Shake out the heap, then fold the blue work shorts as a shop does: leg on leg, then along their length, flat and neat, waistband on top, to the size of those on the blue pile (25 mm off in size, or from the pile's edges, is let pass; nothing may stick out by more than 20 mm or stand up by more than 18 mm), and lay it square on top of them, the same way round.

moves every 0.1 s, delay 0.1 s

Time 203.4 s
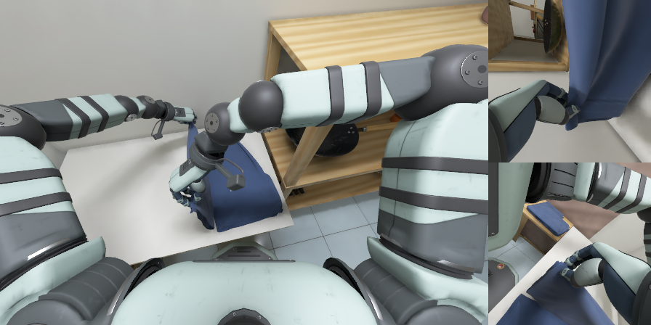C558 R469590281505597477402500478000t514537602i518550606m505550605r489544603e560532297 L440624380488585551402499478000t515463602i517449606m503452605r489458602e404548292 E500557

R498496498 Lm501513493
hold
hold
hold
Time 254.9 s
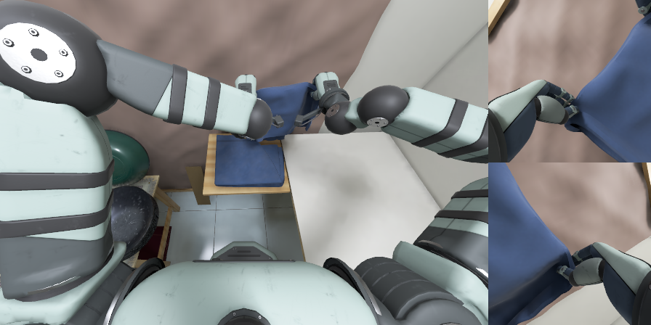C558 R555578365513572568497432573000t522536603i517552607m507545605r489540602e607551279 L504578363505573568502568427000t513462602i518450606m501452605r490457603e456522289 E500557

hold
hold
hold
hold
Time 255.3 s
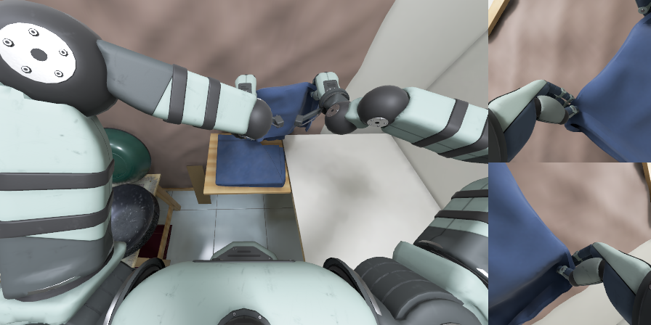C558 R555578365513572568497432573000t522536603i517551607m507545605r489540602e608551279 L504578363506573568503568427000t513462602i518450606m501452605r490457603e456522289 E500557

hold
hold
hold
hold
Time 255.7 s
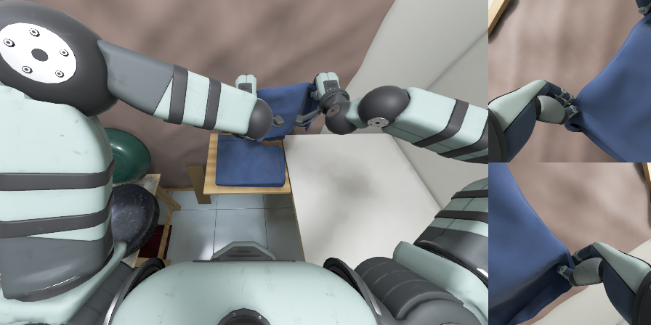C558 R555578365513572568497432573000t522536603i517551607m507545605r489540602e608551279 L504578363505573568503568427000t513462602i518450606m501452605r490457603e456522289 E500557

hold
hold
hold
hold
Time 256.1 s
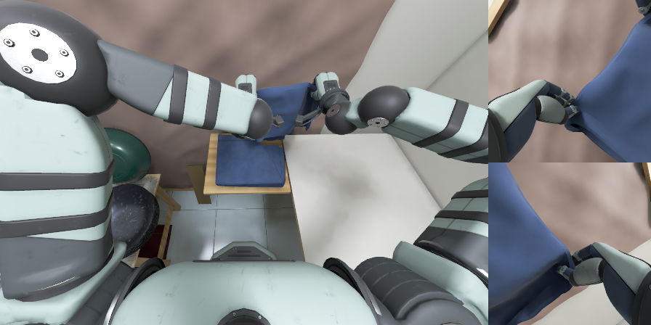C558 R555578365513572568497432573000t522536603i517551607m507545605r489540602e608551279 L504578363505573568503568427000t513462602i518450606m501452605r490457603e456522289 E500557

hold
hold
hold
hold
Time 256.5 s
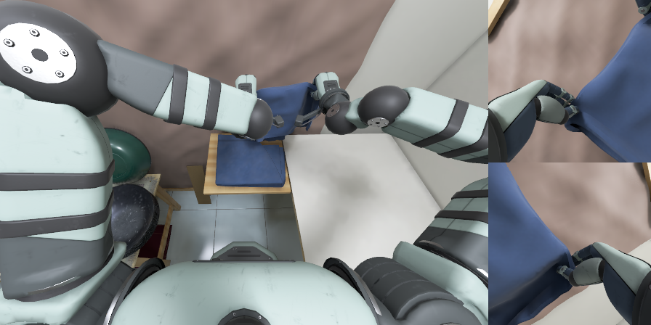C558 R555578365513572568497432573000t522536603i517551607m507545605r489540602e608551279 L504578363505573568503568427000t513462602i518450606m501452605r490457603e456522289 E500557

L499499499
R499499500 L499499500 B499500500
R499499502 L499499502 B497500500
R499498503 L499499503 B495500500
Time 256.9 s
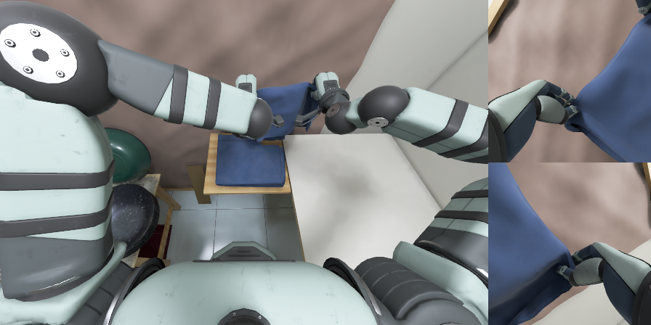C558 R555578365513572568497432573000t522536603i517551607m507545605r489540602e608551279 L504578363505573568503568427000t513462602i518450606m501452605r490457603e456522289 E500557

R498498504 L499499504 B493500500
R498498506 L499499506 B492500500
R498499509 L498499509 B490500500
R499498511 L499499511 B489500500
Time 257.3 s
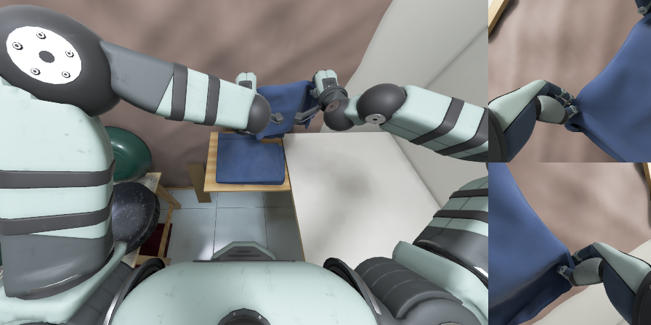C558 R555578369513572568497432573000t522536603i517551607m507545605r489540602e607551280 L504578367505573568502568427000t513462602i518450606m501452605r490457603e456523290 E500557

R499499511 L499498512 B487500500
R499498512 L499498512 B486500500
R499498513 L499499513 B485500500
R499498514 L499499514 B484500499
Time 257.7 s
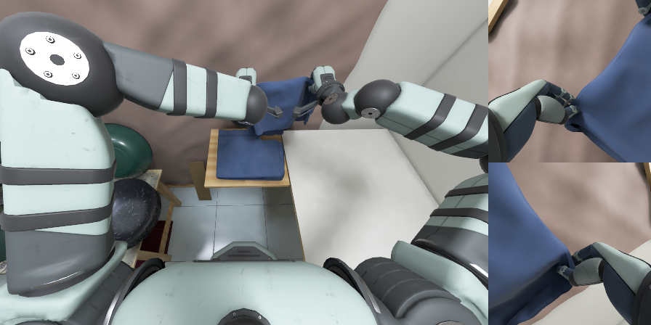C558 R555578374513572568497432573000t522536603i517551607m507545605r489540602e606551282 L504578373505573568502568427000t513462602i518450606m501452605r490457603e455524291 E500557

R499499515 L498499515 B483500499
R499499516 L499499515 B483500500
R499498515 L499499515 B483500500
R498498515 L499499516 B483500500
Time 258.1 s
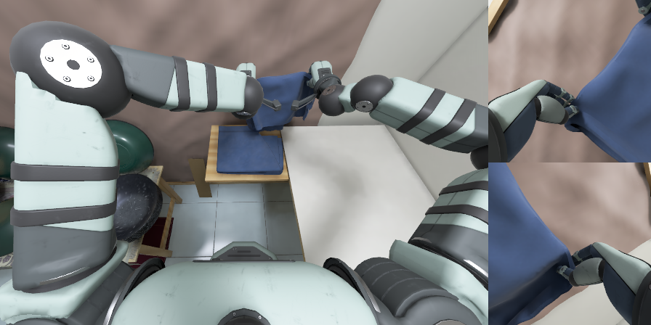C558 R555578382513572568497432573000t522536603i517551607m507545605r489540602e603551285 L504578380505573569503568427000t513462602i518450606m501452605r490457603e455527293 E500557

R499498516 L499498516 B483500500
R499498515e493504509 L499498515 B484500500
R499499514 L499499514 B484500500
R499499514 L499499513 B485500500
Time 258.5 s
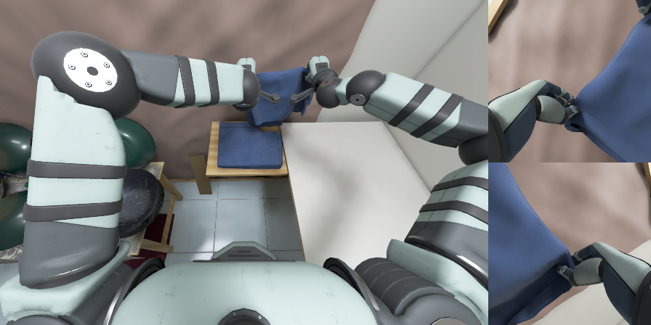C558 R555578388513572568497432573000t522536603i517551607m507545605r489540602e601552288 L504578387505573569502568427000t513462602i518450606m501452605r490457603e456529295 E500557

R499498513 L499499512 B486500500
R499498511 L499499511 B487500500
R499499510 L499499510 B489500500
R499499508 L498499508 B490500500
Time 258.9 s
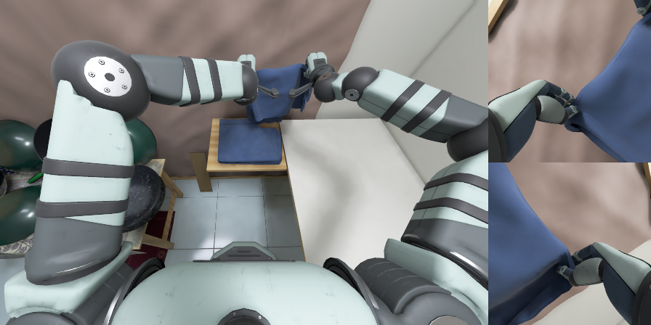C558 R555578394513572568497432573000t522536603i517551607m507545605r489540602e598552290 L504578392505573569502569427000t513462602i518450606m501452605r490457603e457531297 E500557

R499498506 L499499507 B492500500
R499498505 L499499505 B493500500
R499498503 L499498503 B495500500
R499499502
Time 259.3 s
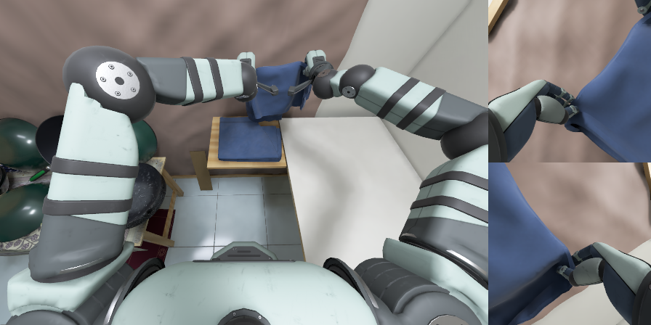C558 R555578397513572568497432573000t522536603i517551607m507545605r489540602e597552291 L504578395505573569502569427000t513462602i518450606m501452605r490457603e458533297 E500557

L499499500
hold
hold
hold
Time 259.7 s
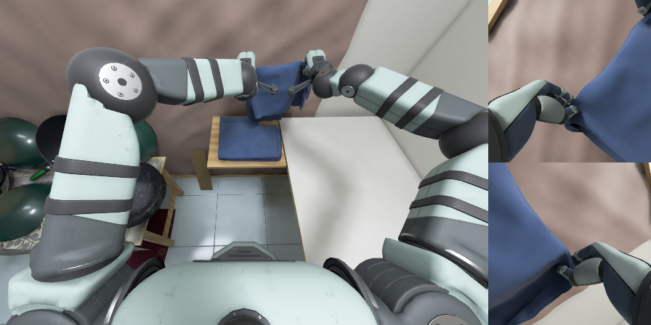C558 R555578397513572568497432573000t522536603i517551607m507545605r489540602e596552291 L504578395505573568502568427000t513462602i518450606m501452605r490457603e458533297 E500557

hold
R499498498 L499499498
R498499499 L498499499
R495500502 L495500502
